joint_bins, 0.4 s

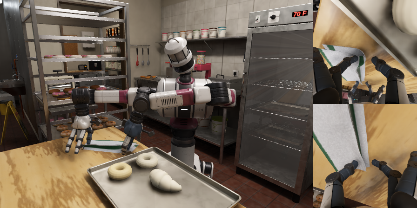R joints 99 85 113 112 -86 -102 34, 479 -464 927, 0 0 -100, 99 -11 0, 33, tips 0 -26 145, 23 102 129, 0 25 147, -23 102 129. L joints 125 -14 80 72 115 64 75, 503 -256 926, -4 -33 -94, 99 -12 0, 33, tips 0 26 145, 23 -103 129, 0 -24 146, -23 -101 131. Torso joints 112. Camera 1336 -10 1350, -96 -13 -24, -13 99 0

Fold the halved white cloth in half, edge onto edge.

139 121 133 120 132 113 128 72 128 128 128 128 128 128 128 128 128 128 128 128 135 135 135 129 133 137 125 72 128 128 128 128 128 128 128 128 128 128 128 128 128
